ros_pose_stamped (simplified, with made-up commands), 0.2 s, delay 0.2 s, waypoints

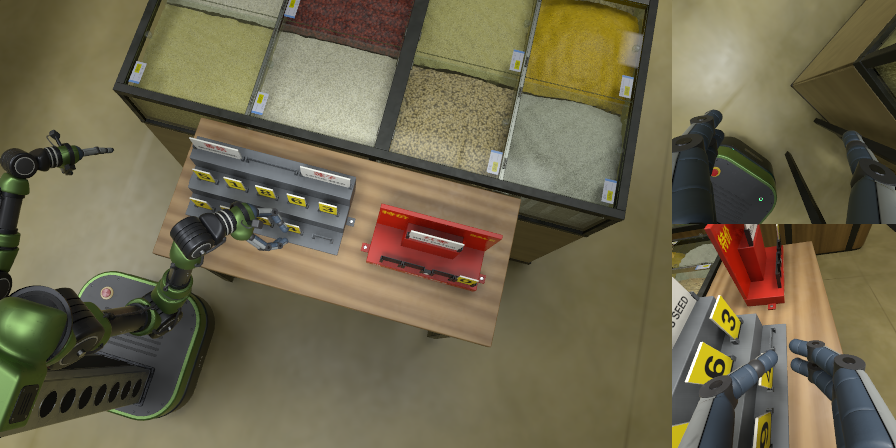R 420 -538 920, 7 -75 -66, -100 -6 -4, 13, tips 0 -16 145, 12 14 146, -12 14 146. L 531 159 661, 28 -1 -96, 59 -78 18, 126, tips 0 75 145, 12 -74 147, -12 -74 147. Base. Camera 191 -761 2210, 22 8 -97, 27 -96 -1
right_pose: {position: {x: 0.4201, y: -0.5376, z: 0.9205}, orientation: {x: 0.655, y: -0.632, z: 0.315, w: 0.270}}
right_gripper: {position: 0.0126}
right_thumb: {thumb_x: 0.0000, thumb_y: -0.0156, thumb_z: 0.1454}
right_index: {index_x: 0.0115, index_y: 0.0142, index_z: 0.1465}
right_middle: {middle_x: -0.0115, middle_y: 0.0141, middle_z: 0.1461}
left_pose: {position: {x: 0.5306, y: 0.1593, z: 0.6609}, orientation: {x: 0.935, y: 0.325, z: 0.131, w: 0.049}}
left_gripper: {position: 0.1261}
left_thumb: {thumb_x: 0.0000, thumb_y: 0.0752, thumb_z: 0.1454}
left_index: {index_x: 0.0115, index_y: -0.0741, index_z: 0.1465}
left_middle: {middle_x: -0.0115, middle_y: -0.0741, middle_z: 0.1465}
base: {forward: 0.0000, left: 0.0000, turn_left: 0.000}

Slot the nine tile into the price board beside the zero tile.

right_pose: {position: {x: 0.4555, y: -0.4523, z: 0.8912}, orientation: {x: 0.657, y: -0.629, z: 0.324, w: 0.260}}
right_gripper: {position: 0.0127}
right_thumb: {thumb_x: 0.0000, thumb_y: -0.0156, thumb_z: 0.1453}
right_index: {index_x: 0.0115, index_y: 0.0143, index_z: 0.1464}
right_middle: {middle_x: -0.0115, middle_y: 0.0142, middle_z: 0.1460}
left_pose: {position: {x: 0.5302, y: 0.1589, z: 0.6603}, orientation: {x: 0.934, y: 0.329, z: 0.129, w: 0.046}}
base: {forward: 0.0002, left: 0.0007, turn_left: 0.000}
